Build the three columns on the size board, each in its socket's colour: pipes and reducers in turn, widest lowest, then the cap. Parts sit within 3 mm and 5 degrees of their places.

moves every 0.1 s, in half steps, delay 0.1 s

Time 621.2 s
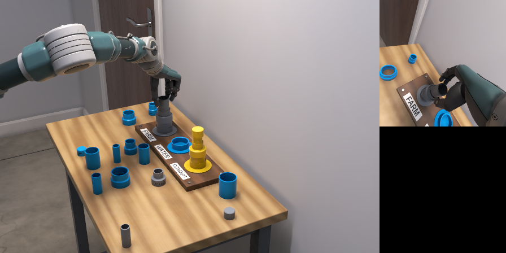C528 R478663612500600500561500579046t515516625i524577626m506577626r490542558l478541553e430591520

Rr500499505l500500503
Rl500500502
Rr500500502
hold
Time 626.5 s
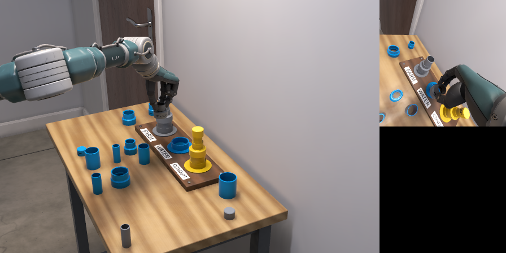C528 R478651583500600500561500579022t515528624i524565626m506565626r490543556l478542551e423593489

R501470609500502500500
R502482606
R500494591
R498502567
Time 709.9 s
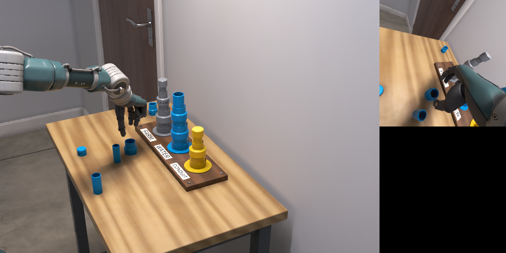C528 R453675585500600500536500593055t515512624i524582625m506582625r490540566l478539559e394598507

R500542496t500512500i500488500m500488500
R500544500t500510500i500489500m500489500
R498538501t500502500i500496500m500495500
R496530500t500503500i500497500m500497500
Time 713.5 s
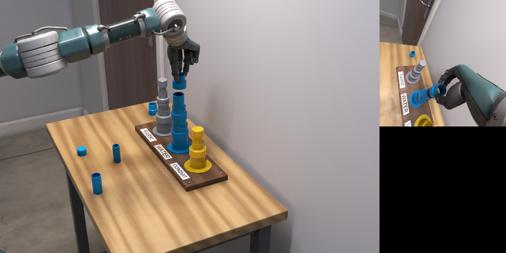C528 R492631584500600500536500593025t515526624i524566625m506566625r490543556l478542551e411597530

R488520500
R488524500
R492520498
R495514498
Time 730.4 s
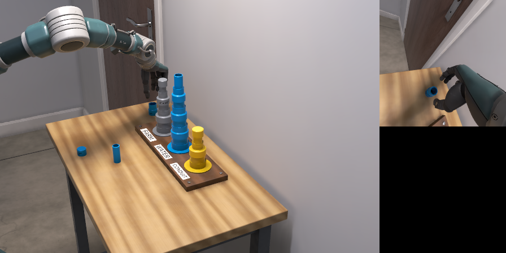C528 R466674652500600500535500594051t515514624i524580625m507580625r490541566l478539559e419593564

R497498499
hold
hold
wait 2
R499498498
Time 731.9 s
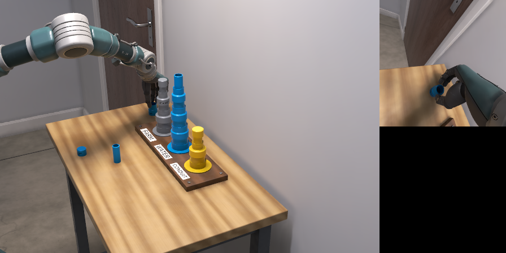C528 R466685653500600500535500594026t515526624i524567625m507567625r490541566l478539559e421598567

Rt502523492i498490497m499489495r500500497l501500497
Rt503528490i498486496m499485495
Rt502526490r500500497l501500497
Rt502527490i498486496m500485495r500500497
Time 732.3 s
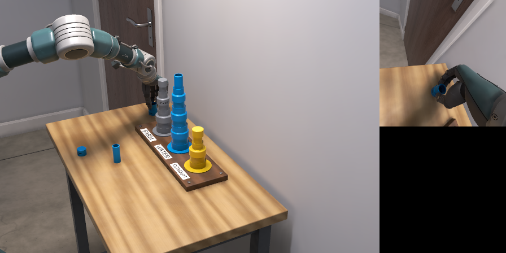C528 R466686653500600500535500594021t516530623i523565625m506566625r491540563l479539557e421599568

Rt502526490l500500498
Rt501524491i499488496m500486494r499500497l500500498
Rt500517494i499492497m500490496l500500498
Rt500512496i499495498m500493497r500501497l500501498
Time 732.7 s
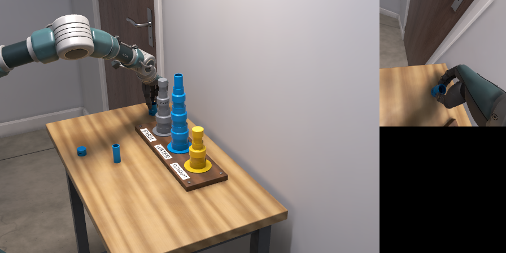C528 R466686653500600500535500594020t516529624i524564625m506565625r490540560l479539554e421599568

R497494499t499511497i499496499m500494498l500501498
R497470499r500501498
R499438498t500513497i499495499m500493498r499501499l500501499
R500408488t501514496m500492497r499501499e487464477
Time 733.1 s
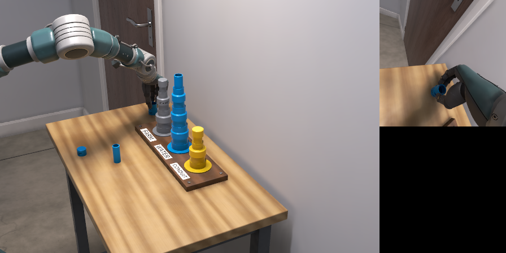C528 R466684653500600500535500594022t515528624i524564625m506566625r490541557l479540552e421598567

R504396477i499494498r500501499l500501499
R510394460t501514496r500501499
R517400445r500501499
R524408432t501515496m500491497
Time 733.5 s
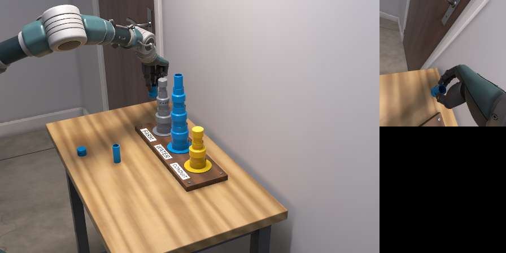C528 R468664648500600500535500593021t515529624i524564625m506566625r490542556l478541551e418590559

R524414427t501518495i499492498m500490496
R525418425t502520494i499491498m500489496e485496449
R524418423
R525418422i498491497
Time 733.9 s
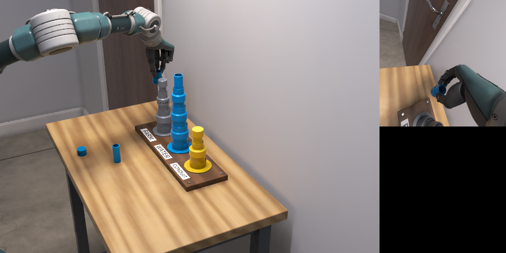C528 R473646633500600501536499593021t515529624i524564625m507566625r490543556l478542551e414589547

R525420422t501518494i498492497
R527420421
R526422419t501517495i499493498m499490496
R528428414
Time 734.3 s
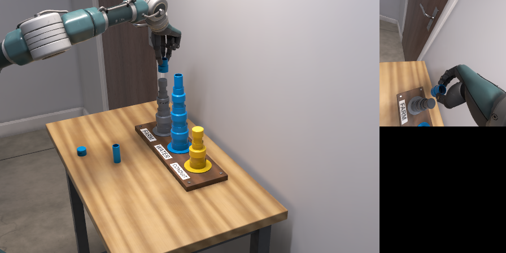C528 R479630616500600501536500593021t515529624i524564625m507565625r490543556l478542551e412589539

R529438408
R533454402
R533470402
R527488417
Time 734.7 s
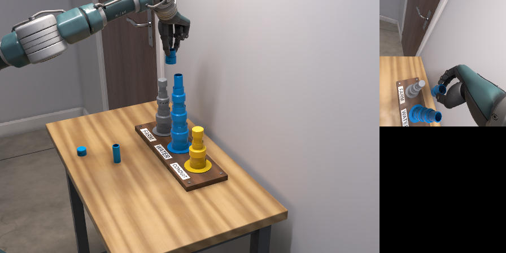C528 R486617597500600501536499593021t515529624i524564625m506565625r490543556l478542551e411589535

R518498437
R507502467
hold
hold
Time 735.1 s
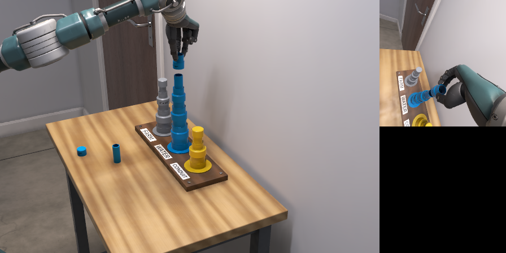C528 R491616584500600501536500593021t515529624i524564625m506565625r490543556l478542551e411591534

R496498500
hold
R496502500
R494512501
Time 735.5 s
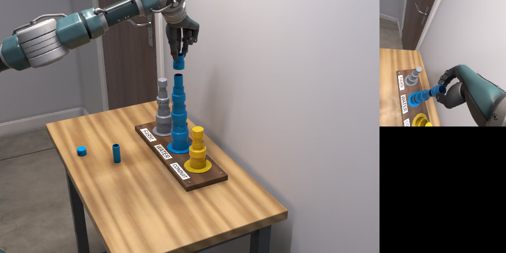C528 R491616584500600500536500593021t515529624i524564625m506565625r490543556l478542551e411591535

R491522500e499510489
R493524499
R495518498
R496514500
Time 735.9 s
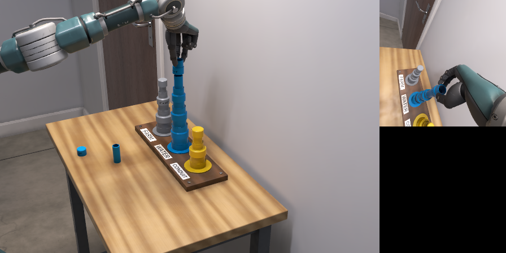C528 R490620584500600500536500593021t515529624i524564625m506565625r490543556l478542551e411593532

R496512500
R496512500
R495514498
R493516499
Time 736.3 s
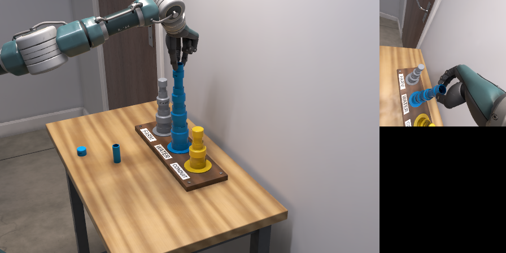C528 R491623584500600500536500593021t515529624i524564625m506565625r490543556l478542551e411594531

R495516498
R495512498t502516495
R496504500
hold
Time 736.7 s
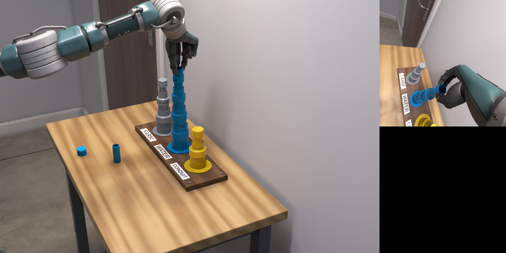C528 R490626584500600500536500593021t515529624i524564625m506565625r490543556l478542551e411597530

Rt501517495i498492497
hold
Rt500509498i499496499m500495498
R495498498t501500500i501500500m500500501
Rt500499500i501501500m500501500
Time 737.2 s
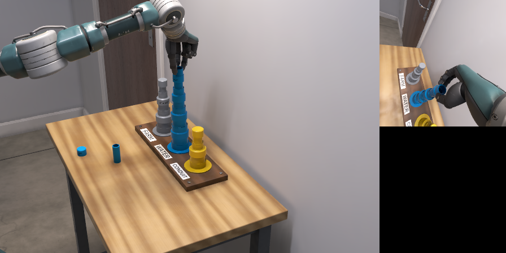C528 R490626584500600500536500593021t516528624i524564625m506565625r490543556l478542551e411596530

Rt500499500i500502500m500502500
Rt500499499i500502500m500502499
Rt500498500i500503500m500503500
Rt500492500i500508500m500508500r500500503l500499503
Rt499492500i500508500r500499503
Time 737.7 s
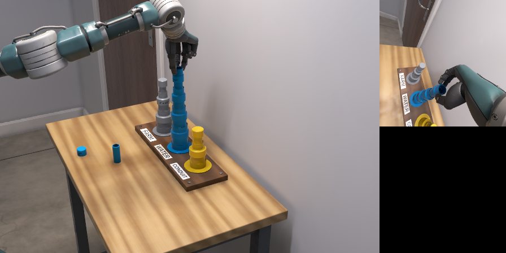C528 R490626584500600500536500593027t516526624i524567625m506568625r490543556l478542551e411597530

Rt499494500r500498507l501498506
Rr500499504l501499503
Rm500501500
Ri499501500r500500502l500500502
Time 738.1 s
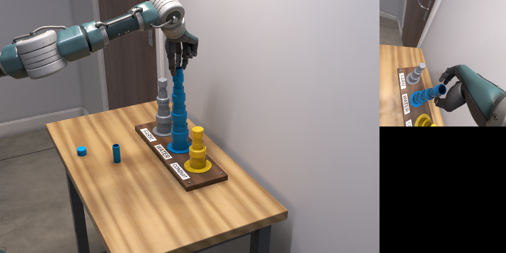C528 R490626584500600500536500593042t515518624i524575625m506575625r490541562l479539556e411597530

hold
Rr500500502
Rr500500502l500500502
hold
R493494499t500499500
R490474499r500499501l501500501
R482452496
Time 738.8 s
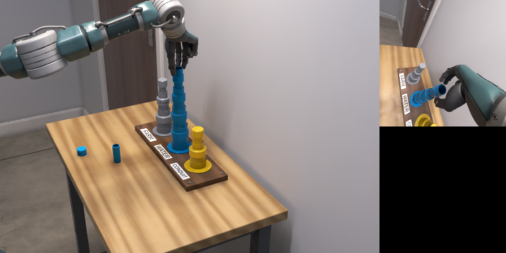C528 R490625584500600500536500593043t515518624i523576625m506576625r490541565l478539559e411596530

R452450488e488514470
R420466480500498500500e488566441
R404488475e500628443
R403504478499498498500e520668482
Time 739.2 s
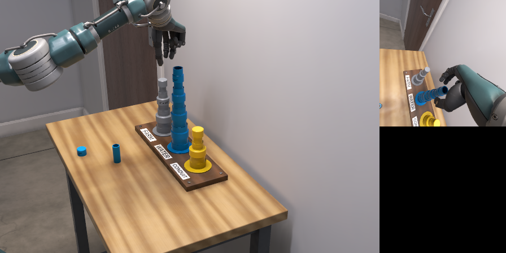C528 R479617580500600500536500593044t515517624i523576625m506576625r490540566l479539560e408600523

R410528481e528686526
R417556478498502501500e511674537
R427576483e491640525
R438592479e466614496
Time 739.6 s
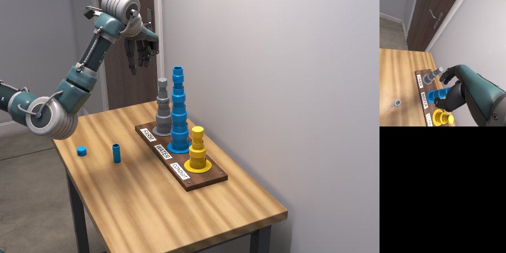C528 R462625577501600501536499593044t515517624i523576625m506576625r490540566l479539560e412636525

R449600482e451594477
R458604487e441578464
R465604490e434564454
R466604492e426552449
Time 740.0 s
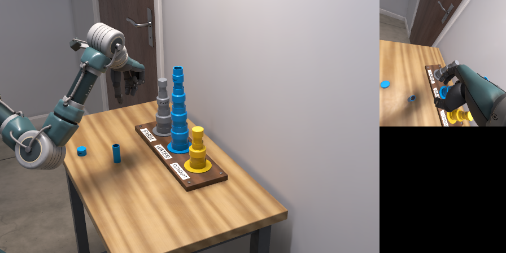C528 R452646574500600500536500593044t515517624i523576625m506576625r490540566l479539560e403657522

R465602490e426550457
R466600492500500500500e429558475
R471586493e440556490
R477568496
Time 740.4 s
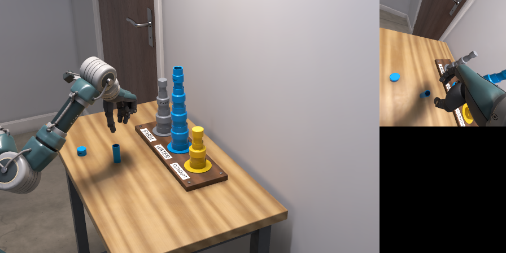C528 R446667572500600500536500593044t515517624i523576625m506576625r490540566l479539560e389668514

R485542497
hold
hold
hold
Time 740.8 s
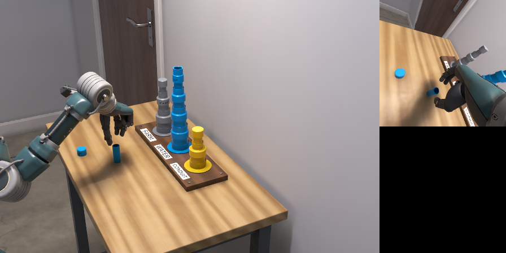C528 R444675571500600500536500593044t515517624i523576625m506576625r490540566l479539560e382674513

hold
hold
hold
R501500502
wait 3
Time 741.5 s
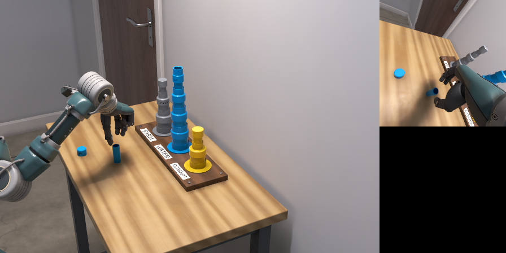C528 R444675571500600500535500594044t515517624i523576625m506576625r490540566l479539560e382674513

R497520502t500503500i500498500m500497500
R497542502t500509500i500492500m500491500
R497550502t500512500i500489500m500488500
R497540502t500511500i500490500m500488500
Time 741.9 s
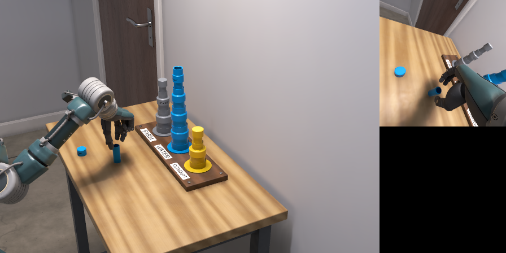C528 R444681572500600500535500593033t515522624i523571625m506570625r490540566l479539560e380676514

R497524502t500509500m500495500
Rt500502500i500497500m500496500
Rt500498500m500499500
Rt501508497i500497499m500494498r500500499l500500499
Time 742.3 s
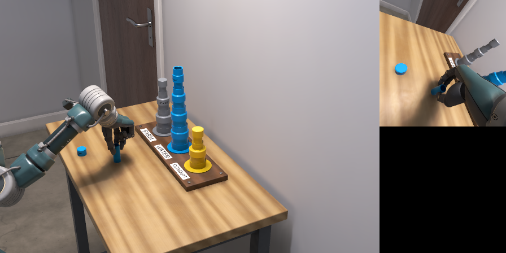C528 R444685572500600500536500593017t515530624i523563625m506562626r490540566l479539560e377678514

Rt502520493i499492497m500490495r500500497l500500497
Rt501515496i499495499m500493497l501500497
Rt501514496i499494498m499493497r500500497
Rt501514496i499493498m499492497r500500497l501501497
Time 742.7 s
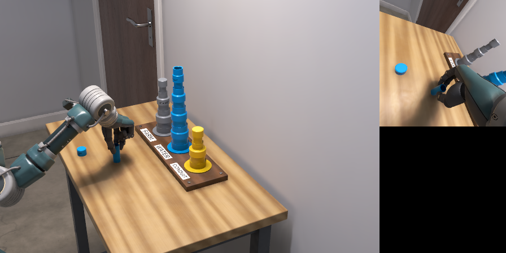C528 R444685572500600500535500593014t516532623i523562625m506561625r490540563l479539557e377678514

Rt501515495i499491497m500490496
Rr500500497l500500498
Rt501514496i499493498m500492497r500500497l500500498
hold
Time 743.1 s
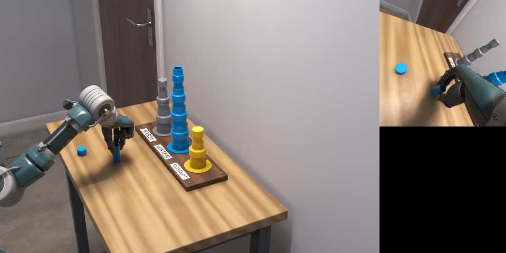C528 R444685572500600500535500594014t516532624i524561624m507560625r490540560l479540554e377678514

R498494501r500501498l500501498
R498470501
R501440502t501513496i499494498r500501498l500501498
R514412504r499501499
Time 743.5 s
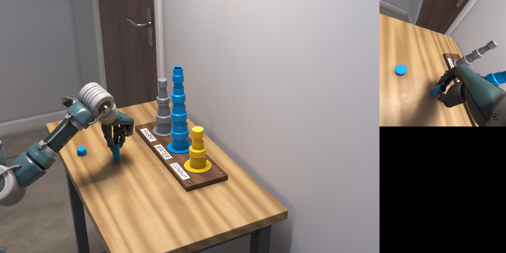C528 R444681572500600500535500594014t515532624i524561625m506560625r490541558l479541552e378678514

R524398507l500501499
R535394510r499502499
R541394512
R545394512
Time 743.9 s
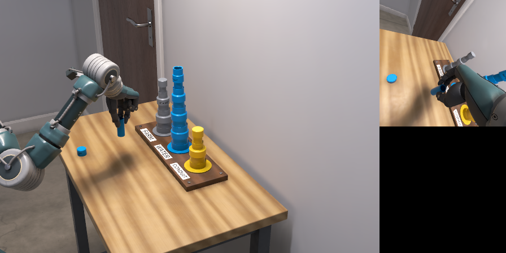C528 R450660573500600500535500593014t515532624i524561625m506560625r490542556l478542551e391667514

R545396512
R546396513
R546396513
R548396512
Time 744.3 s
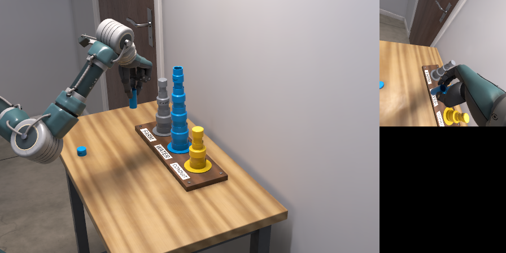C528 R460639576499600500535500594014t515532624i524561625m506560625r490543556l478542551e404648517

R550398511
R556404515
R564412517
R578428521
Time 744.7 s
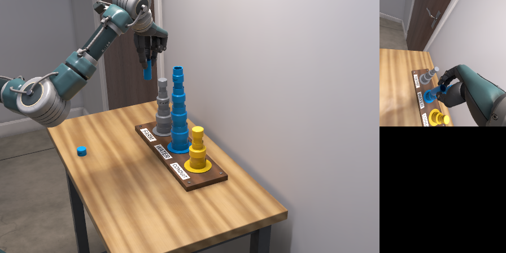C528 R471618579499600500535500594014t515532624i524561625m506560625r490543556l478542551e411623521

R587446521e517384573
R579470518
R561490514
R533496507
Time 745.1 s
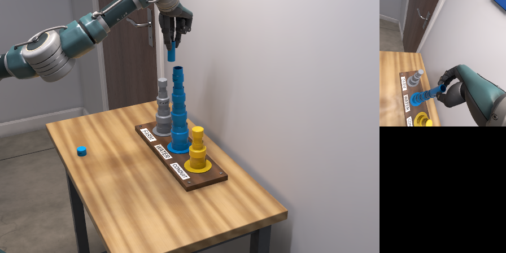C528 R488608583500600500535500594014t515532624i524561625m506560625r490543556l478542551e414599534

hold
hold
R494500497500502500500
hold
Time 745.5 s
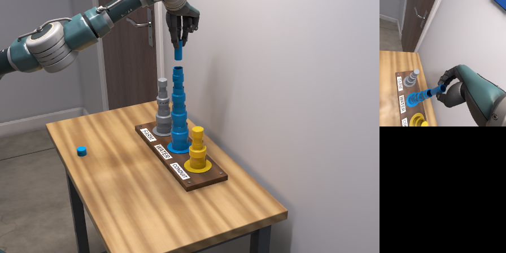C528 R491608584500600500535500594014t515532624i524561625m506560625r490543556l478542551e415595539

hold
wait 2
R493500499
R492500498
hold
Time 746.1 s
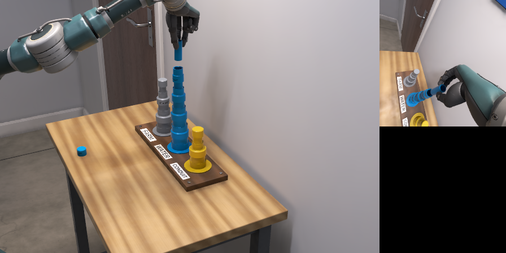C528 R491608584500600500536500593014t515532624i524561625m506560625r490543556l478542551e415596539

hold
hold
R495512503
R493526504
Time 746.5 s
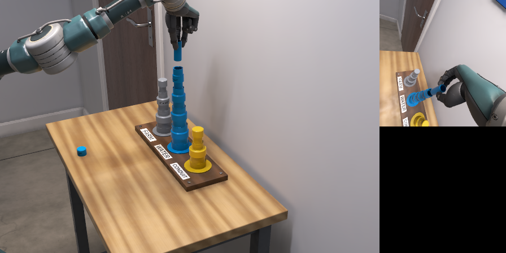C528 R491608583500600500536500593014t515532624i524561625m506560625r490543556l478542551e415596539

R495528503
R496518500
R494512501
R493512499
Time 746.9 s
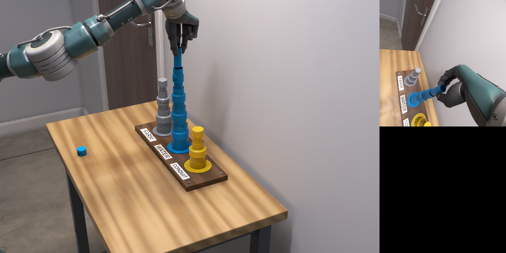C528 R491614584500600500536500593014t515532624i524561625m506560625r490543556l478542551e415599536

R495514498
R496516497
R496516497
R496516497
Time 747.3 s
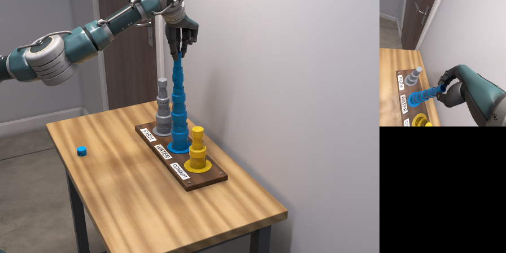C528 R490617584500600500536500593014t515532624i524561625m506560625r490543556l478542551e415602534

R497510499
hold
hold
hold
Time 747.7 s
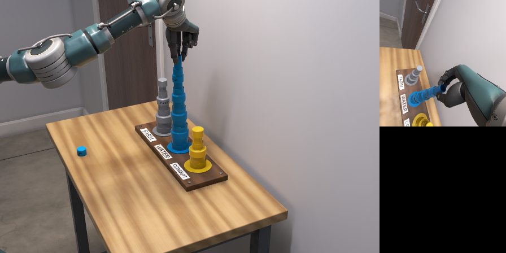C528 R491619584500600500536500593014t515532624i524561625m506560625r490543556l478542551e415603533

Rt500513496m500493497
R495498498t500506498i499497499m500497498
Rt500499500i500501500m499500500
Rm500501500
R496496500t500499500i500502500m500502500
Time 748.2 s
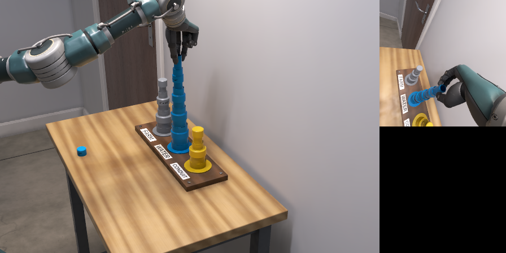C528 R491619584500600500536500593016t515531624i524562625m506561625r490543556l478542551e415603533

Rt500498500i500502500m500502500
Rt500497500i500503500m500503500
Rt500492500i500508500m500509500r500498503l500499501
Rm500509500r500498506l501498505
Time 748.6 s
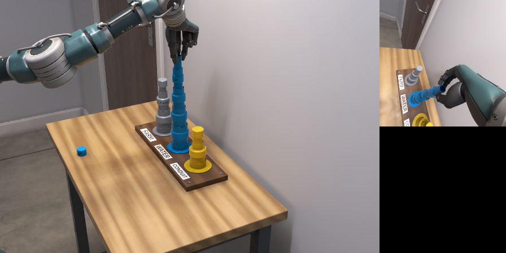C528 R490618584500600500536500593021t515528624i524564625m506563625r490543556l478542551e415603533

Rt500498500i500502500m500503500r500499504l500498504
R490486503t500497500i500503500m500504500r500500503l501499506
R483466507t500492500i500508500m500508500r500500502
R461476520500496500500t500491500i500509500m500509500l501499504
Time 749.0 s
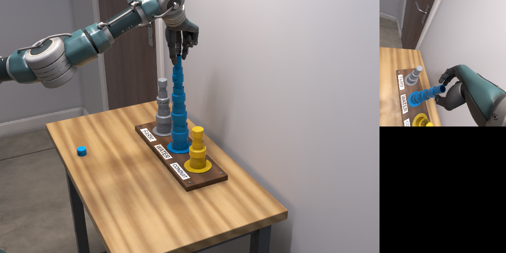C528 R490618584500600500536500593033t515523624i524570625m506571625r490541561l478540556e415602533

R434516537500494500500r500500502l500500502
R419554543500490500500r500500502l500500501
R417566544500484500500i500501501r500500502
R417570537503482501500r500500502
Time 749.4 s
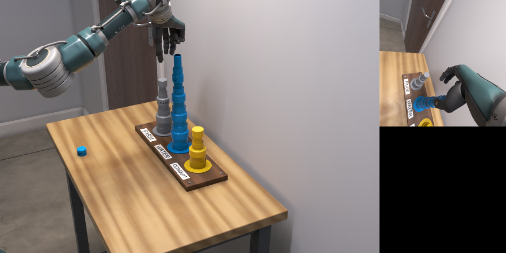C528 R479620590500600500532500595050t515514624i524579625m506580625r490541564l478539559e413609527

R415574529503482501500
R414576513501482502500
R414574502500482500500
R415574487500482500500e470590471
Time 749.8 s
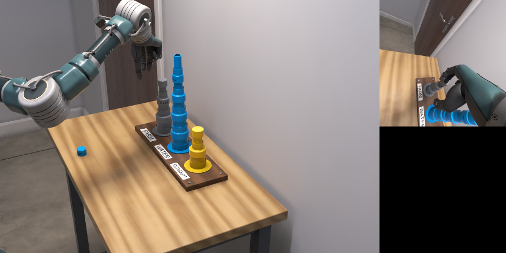C528 R463635596500600500520500598051t515514624i524580626m506580625r490541566l479539560e410625520

R417574473501482502500e460592469
R418572463501482502500
R419570460500482500500
R418568463500480500500
